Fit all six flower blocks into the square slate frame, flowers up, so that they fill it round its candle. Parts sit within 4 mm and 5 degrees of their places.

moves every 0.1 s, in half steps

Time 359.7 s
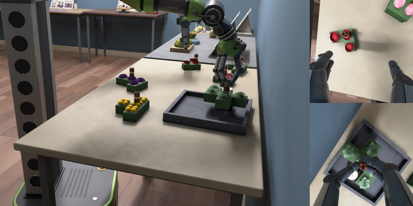C521 R564577505501596472408490462007t500488644i512512645m488514646e464500528 L540572651509600499492500400126t500575645i512426647m488426647e452504654

R496498499506498499500
R494498499507498497500
R492502500507498497500
R494502501
R496504501
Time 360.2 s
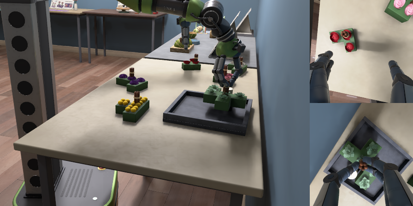C521 R563577505503597477408493461007t500488644i512512645m488514646e463500527 L540572651509600499492500400126t500575645i512426647m488426647e452504654

R498504500
R498506500
R498506500
R498508500
R498508500
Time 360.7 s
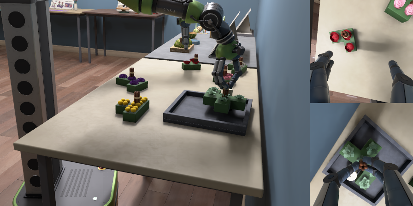C521 R563579505503597477408493461007t500488644i512512645m488514646e463500527 L540572651509600499492500400126t500575645i512426647m488426647e452504654

R498510500
R496510501
R498510500
R498508500
R498510502
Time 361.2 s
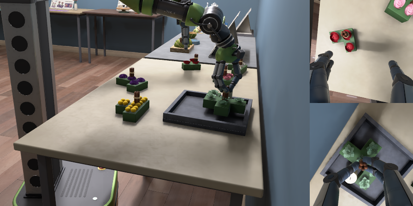C521 R563582505503597477408493461007t500488644i512511645m488514646e464499527 L540572651509600499492500400126t500575645i512426647m488426647e452504654

R498510502
R500510502
R500508502
R500508500
R498508500
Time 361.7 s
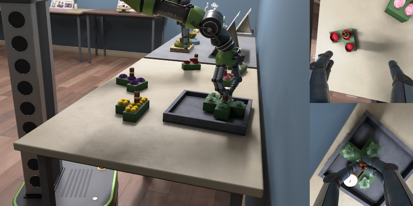C521 R564585505503597477408493461007t500488644i512511645m488514646e466498526 L540572651509600499492500400126t500575645i512426647m488426647e452504654

hold
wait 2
R496500501t500517492i500484492m500479489
Rt500506498i500494498m500492497
R498496500t500499500i500501500m500501500
R498492500t500498500i500502500m500502500
